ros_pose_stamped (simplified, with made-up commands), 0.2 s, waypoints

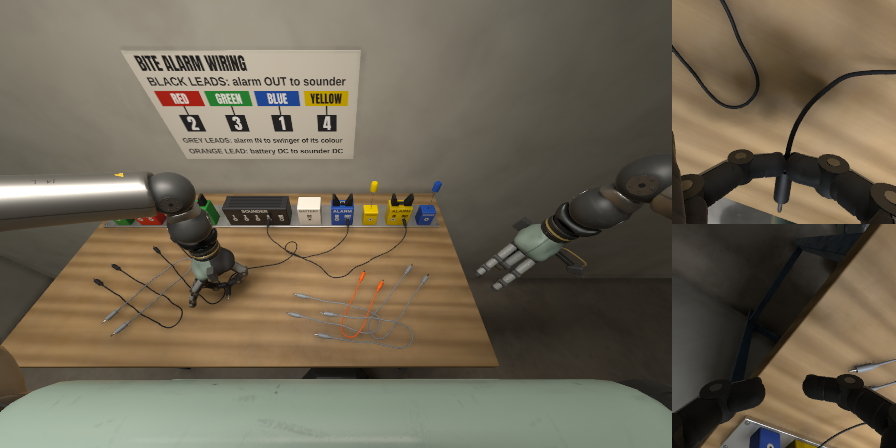R 426 -448 128, 9 15 -99, -64 77 6, 25, tips 0 -22 129, 23 102 129, 0 20 131, -23 103 129. L 376 294 74, -14 1 -99, 36 -93 -6, 0, tips 0 10 129, 23 -90 140, 0 -6 131, -23 -88 140. Base. Head 0 52. Camera 129 -1 662, 62 0 -79, 0 -100 0
right_pose: {position: {x: 0.4256, y: -0.4485, z: 0.1280}, orientation: {x: -0.336, y: 0.938, z: 0.054, w: 0.067}}
right_gripper: {position: 0.0245}
right_thumb: {thumb_x: 0.0000, thumb_y: -0.0220, thumb_z: 0.1290}
right_index: {index_x: 0.0230, index_y: 0.1024, index_z: 0.1289}
right_middle: {middle_x: 0.0000, middle_y: 0.0203, middle_z: 0.1309}
right_ring: {ring_x: -0.0230, ring_y: 0.1026, ring_z: 0.1292}
left_pose: {position: {x: 0.3764, y: 0.2943, z: 0.0741}, orientation: {x: -0.980, y: -0.186, z: 0.068, w: 0.016}}
left_gripper: {position: 0.0000}
left_thumb: {thumb_x: 0.0000, thumb_y: 0.0104, thumb_z: 0.1287}
left_index: {index_x: 0.0230, index_y: -0.0895, index_z: 0.1396}
left_middle: {middle_x: 0.0000, middle_y: -0.0063, middle_z: 0.1307}
left_ring: {ring_x: -0.0230, ring_y: -0.0876, ring_z: 0.1396}
base: {forward: 0.0000, left: 0.0000, turn_left: 0.000}
head: {pan: -0.002, tilt: 0.903}

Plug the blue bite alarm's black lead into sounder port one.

right_pose: {position: {x: 0.4259, y: -0.4483, z: 0.1280}, orientation: {x: -0.336, y: 0.938, z: 0.055, w: 0.067}}
right_thumb: {thumb_x: 0.0000, thumb_y: -0.0219, thumb_z: 0.1290}
right_index: {index_x: 0.0230, index_y: 0.1020, index_z: 0.1293}
right_middle: {middle_x: 0.0000, middle_y: 0.0202, middle_z: 0.1310}
right_ring: {ring_x: -0.0230, ring_y: 0.1030, ring_z: 0.1291}
left_pose: {position: {x: 0.3925, y: 0.3005, z: 0.0736}, orientation: {x: -0.949, y: -0.309, z: 0.060, w: 0.010}}
left_thumb: {thumb_x: 0.0000, thumb_y: 0.0004, thumb_z: 0.1217}
left_index: {index_x: 0.0230, index_y: -0.0925, index_z: 0.1376}
left_middle: {middle_x: 0.0000, middle_y: 0.0107, middle_z: 0.1187}
left_ring: {ring_x: -0.0230, ring_y: -0.0856, ring_z: 0.1416}
base: {forward: 0.0001, left: 0.0000, turn_left: 0.000}
head: {pan: -0.004, tilt: 0.904}
